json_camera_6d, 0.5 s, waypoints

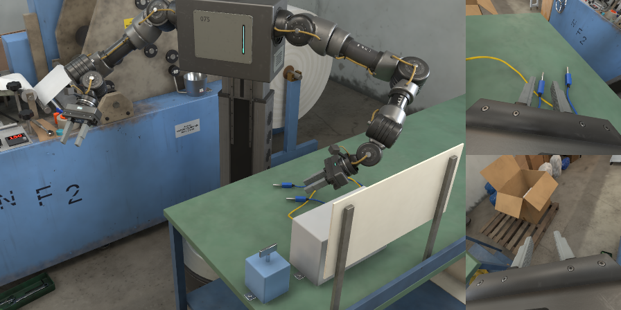R -509 -44 1527, -26 90 -35, -95 -16 28, 42. L 233 94 1500, -82 47 34, 6 -51 86, 32. Base. Camera 912, 0 -86 -51
{"right": {"position": [-0.509, -0.044, 1.527], "rotation": [-0.193, -0.404, -0.894, -0.947, -0.161, 0.277], "gripper": 0.042}, "left": {"position": [0.233, 0.094, 1.500], "rotation": [-0.574, -0.720, -0.390, 0.062, -0.513, 0.856], "gripper": 0.032}, "base": [0.000, 0.000, 0.000]}

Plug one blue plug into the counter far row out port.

{"right": {"position": [-0.509, -0.044, 1.527], "rotation": [-0.193, -0.404, -0.894, -0.947, -0.161, 0.277], "gripper": 0.042}, "left": {"position": [0.218, 0.131, 1.525], "rotation": [-0.581, -0.716, -0.388, 0.054, -0.510, 0.859], "gripper": 0.032}, "base": [0.000, 0.000, -0.001]}
